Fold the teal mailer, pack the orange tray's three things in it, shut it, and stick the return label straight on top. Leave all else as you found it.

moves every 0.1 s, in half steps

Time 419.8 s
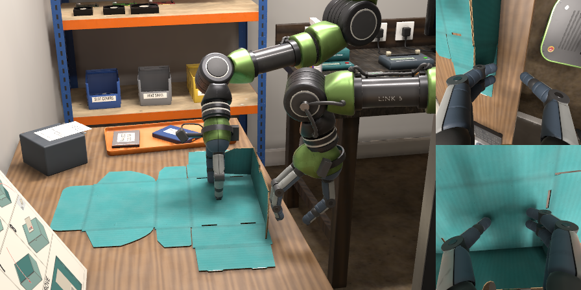C523 R497650543500600500493500600060t500461646i512538646m488537647e573572591 L531643497465594500593534513039t500529645i512474646m488471646e617569479

L432496514506474499500t500485495i500511497m500512497
Rm500506501 L438496527507466497500t500485495i500510497m500512497
L447496540507460497500t500505502i500494502m500498501
L456498551507454497500i500488503
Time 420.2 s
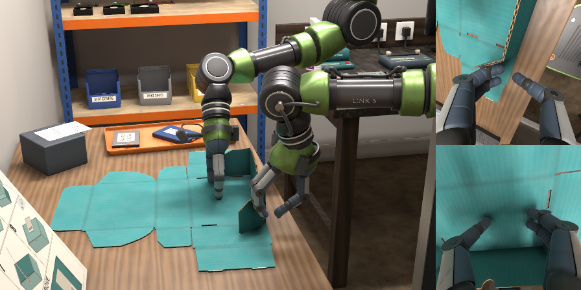C523 R497650543500600500494500600060t500461646i512538646m488537647e573572591 L521642501467594498590533529016t500516642i512484644m488481644e608571481

L467498557508452495500i500486504
L479498563508450495500i500489502m500497501
L489498566508450495500
Rm500506500 L498498567509448494500
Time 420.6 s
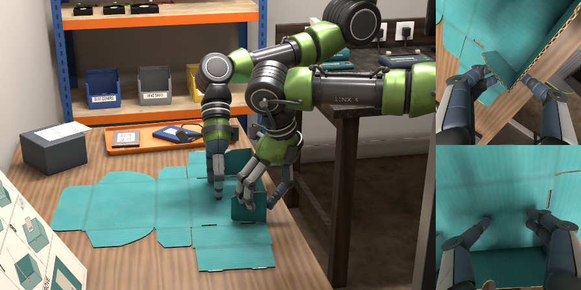C523 R497650543500600500494500600060t500461646i512538646m488537647e573572591 L517642510470595492579529553038t500527646i512469648m488474647e602572481

L501498562507448493500i500499500
L501498555506448494500i500502500
L501498548504448493500t500498500i500501499m500501500
Rm500504501 L501498540503448492500t500495499i500505499m500506499
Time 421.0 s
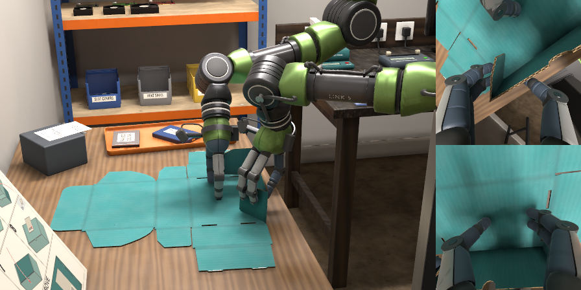C523 R497650543500600500493500600061t500461645i512538646m488540646e573572591 L518642519476596487562525574040t500528646i512469648m488472647e599572481

L500498531502458494500t500494498i500505498m500508498
Rm500503501 L500498519502472497500t500496499
Lt500499500m500504499
Rm500502501 Lt500501500i500499500m500504499
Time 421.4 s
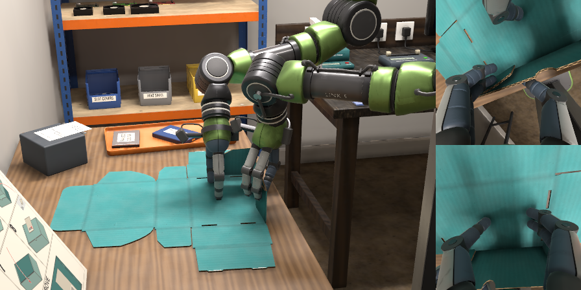C523 R497650543500600500493500600061t500461645i512538646m488540647e573572591 L518642522482597484548523585034t500524645i512473646m488472647e597572481

hold
Rm500501501 Lt500501500i500498501m500505499
hold
R500500500500500500500m500501501 Lm500506499
Li500501500
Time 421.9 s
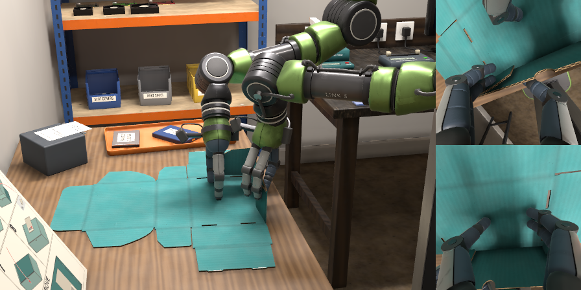C523 R497650543500600500493500600063t500459646i512538646m488540647e573572591 L518642522482597484547523585037t500525645i512471647m488471647e597572481

Rm500500501
Rt500499500m500499500 Lm500506498
Rt500502500m500498500
Rt500504499m500497499
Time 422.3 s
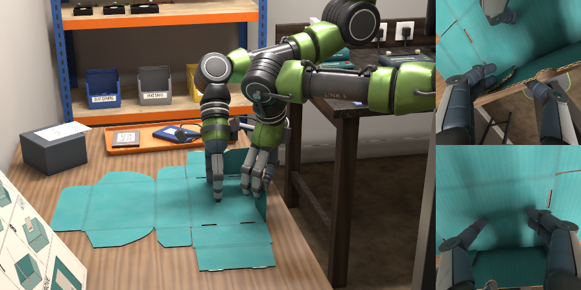C523 R496649543500600501493499600070t500453646i512538646m488541647e573572591 L518642523482597484547523585037t500527645i512472647m488473647e597572481

R502498501t500505499
Rt500505499m500496499
Rt500505500m500498500
Rm500499500
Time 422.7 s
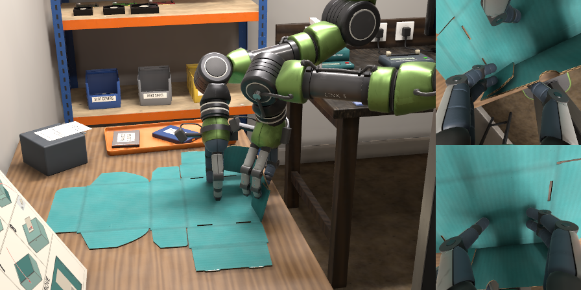C523 R496649543500600500493500600062t500458645i512538646m488538646e573572591 L518642523482597484547523585036t500527645i512472647m488475646e597572481

L503500499t500497500m500502500
Rm500501500
Rt500498500i500503500m500503500 L504494500t500499500m500501500
R503500499 L507484500t500501500m500501500
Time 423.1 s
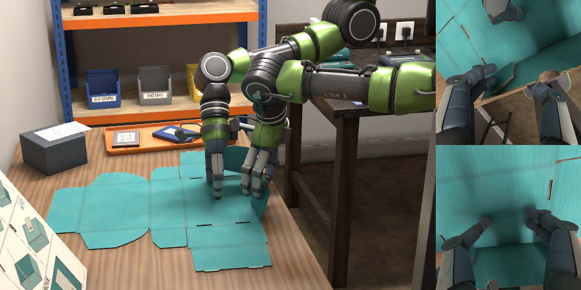C523 R496649543500600500493500600061t500460646i512538646m488538646e573572591 L518642523482597484547523585036t500526646i512472647m488475646e598572481

L512468500t500502500i500498500m500499500
L514452500t500504500i500497500m500497500
Rt500498500 L514438500m500497500
L511426497
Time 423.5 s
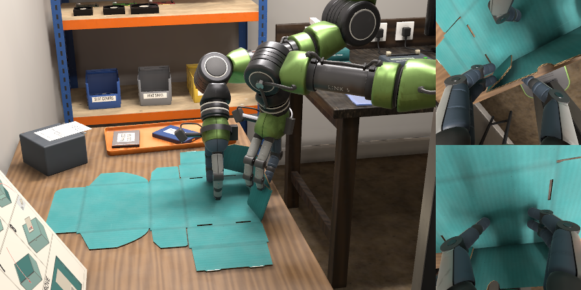C523 R496649543500600500493500600064t500459645i512541646m488540646e573572591 L519635522482597484547523585042t500530646i512470647m488472646e600572480

R503498502502500501500 L503430488t500501499m500499499
R504492500503500499500 L494444472t500501500
R506490502t500501500 L490464468m500498500
R504490500 L492480476
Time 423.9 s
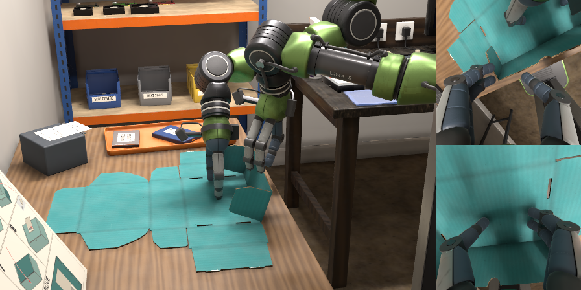C523 R497649543500600501493499600066t500458645i512541646m488540646e573572591 L519626519482597484547523585044t500531645i512469647m488471646e601572480

hold
hold
L501500498
hold
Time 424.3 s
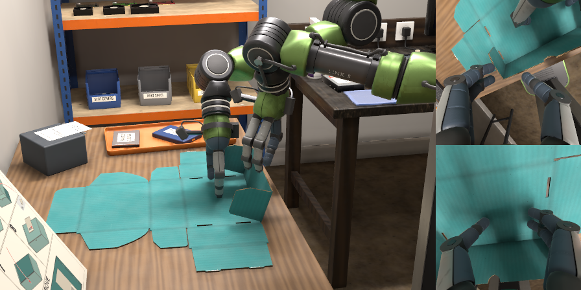C523 R497648543500600502493498600065t500459645i512541646m488540646e574572591 L518625518482597484547523585045t500532646i512469647m488470646e600572480

hold
hold
hold
L504498500
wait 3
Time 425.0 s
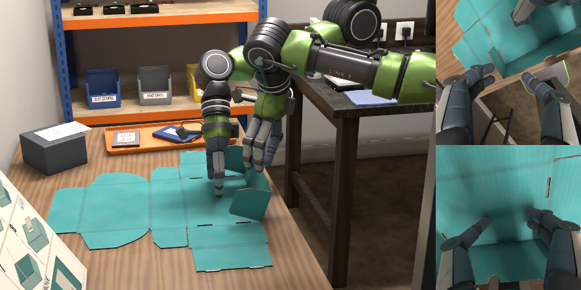C523 R497648543500600502493498600065t500459645i512541646m488540646e574572591 L519625518482597484547523585045t500532646i512469647m488470646e601572480

hold
R485484516496500500500t500508500i500492500m500492500 L481500481507488497500t500491500i500508500m500508500
R464468534491498499500t500512500i500488500m500488500 L460500463516478493500t500497499i500502499m500501500
R436462557484498499500t500512500i500488500m500488500 L441500444523468491500t500490498i500508499m500507499
R415464574479496499500t500512500i500488500m500488500 L432500439525464490500t500495500i500505500m500504500
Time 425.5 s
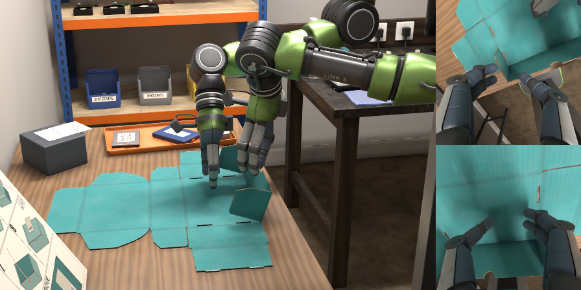C523 R493645547501600498493502600046t500468646i512531646m488531647e572572591 L514625514486598489540516590036t500526645i512473646m488473646e598572482

R401470586475496498500t500505500i500496500m500496500 L430500435525462490500t500496501i500504501
R395472595472496499500t500506498i500495499m500495499 L430500435527460491500t500498501i500503501m500503501
R404484600466496498500t500503500i500497500m500497500 L431500433527460491500t500497499i500502499m500502500
R418500604462498497500t500504500i500496500m500496500 L431500433527460491500t500489496i500509497m500508498
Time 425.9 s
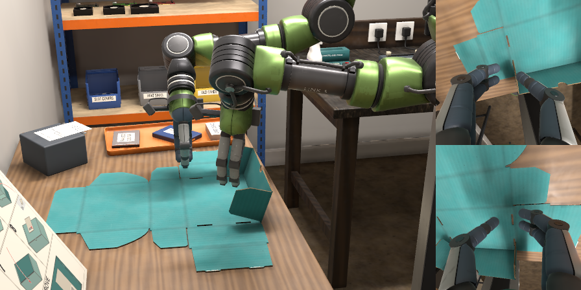C523 R477641561502598483491517598032t500476645i512525646m488524646e558570593 L503625504493600501520500598026t500522645i512478647m488478646e590573484

R440522595460498496500i500496501m500496501 L431498433525462490500t500498500i500502500m500501500
R460538579463500495500t500503500i500498500m500498500 L430502435528462489500t500496499i500504499m500503499
R479544553471500498500t500511497i500492498m500492498 L426518437530466490500t500506502i500497501m500498501
R491540530479500499500t500502499i500498499m500498499 L425540443533470492500i500498501
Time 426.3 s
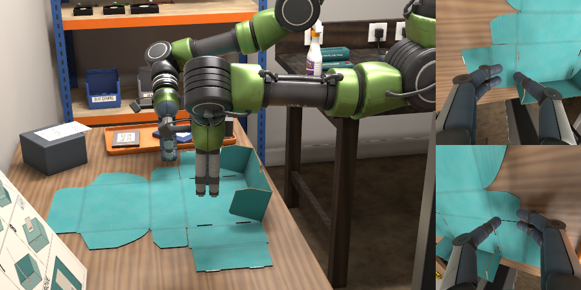C523 R468645574504593463491538592023t500480645i512521646m488520646e543564600 L491626494497599516499484599018t500517644i512482645m488481646e578572482

R499528513488500500500t500498501i500500501m500500501 L427568454533480497500
Ri500502501m500503501 L433588467533488500500
L447594479529494502500
L464588487524498503500
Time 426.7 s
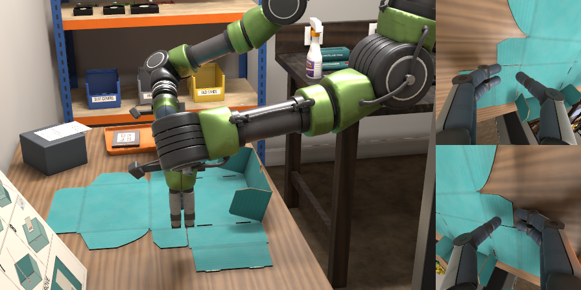C523 R468649575504591458491542590023t500479646i512520646m488519646e538562602 L480638489497594533490467594024t500521645i512480647m488480646e564569477

L481572493518498505500
L492554495514500504500
Ri500501501 L499534497
Ri500502501m500502501 L501516498504500500500
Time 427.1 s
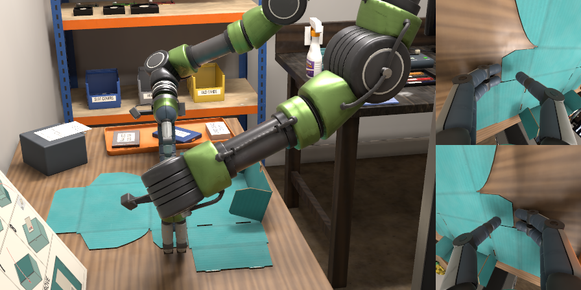C523 R468649575504591458491542590024t500479646i512519646m488519646e538562602 L477648488496591542491458590024t500521645i512480647m488480646e554565473

hold
Rm500502501
R503500499
Rm500502501 Li500498501
Lm500498501
R503502495i500502501m500503501 L502502508
R503502488 L500504514i500497501
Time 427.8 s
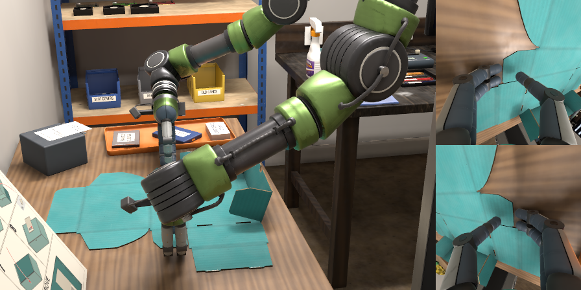C523 R468649575504591458491542590024t500479646i512520647m488520647e538562602 L477649487496591542491458590023t500521645i512481646m488480646e553565472

R503502483i500503501 L500504519m500498501
R505504482i500502500 L500504519
R505504482i500502500 L502504520
R505502482 L502504520m500498501
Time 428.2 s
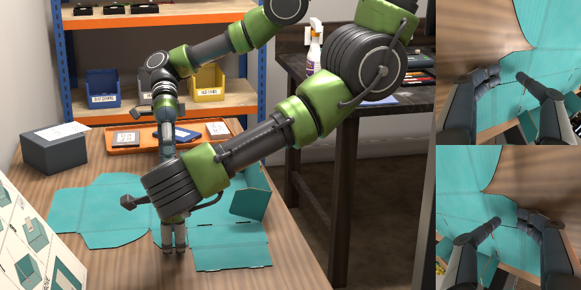C523 R468649573504591458491542590025t500479646i512521647m488521647e538562601 L476649490495591542491458590024t500521645i512480646m488480646e553565473

R505500484 L502502515m500498501
R504498486 L503498514i500499501
R505492489i500498500m500498500 L504494512
R504488490i500496500 L503488511i500502500
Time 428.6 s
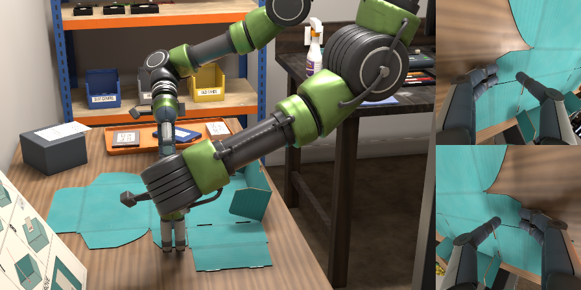C523 R468648572504591459491541591030t500479646i512525647m488526647e539563600 L476648491495591541491458590029t500521645i512475647m488475647e554565474

R505480492m500495500 L504480509i500504500m500504500
R505474492i500493499m500493499 L504474509i500505499m500505499
R505466489i500491498m500491498 L504466512i500507499m500507499
R507462485i500490498m500490498 L504460517i500509498m500509498
